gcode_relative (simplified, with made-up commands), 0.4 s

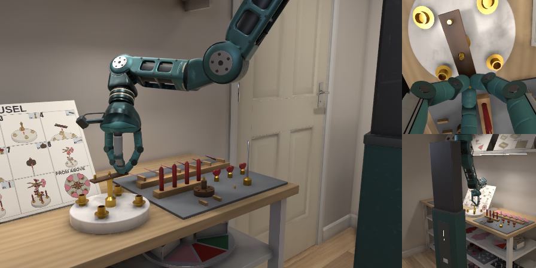R 465 180 921, 3 -2 -100, 61 -79 3, 2, tips 0 -8 152, 9 5 152, -8 5 152. Base. Camera -190 739 1162, 59 -79 -18, -80 -60 0

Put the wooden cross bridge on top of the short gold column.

G91 G1 X0.1 Y0.0 Z10.7 A0.0 B0.0 C0.0 S7.8
M100 (thumb) 0.0 -5.0 1.4
M100 (index) 6.6 3.9 2.5
M100 (middle) -5.8 3.4 2.2
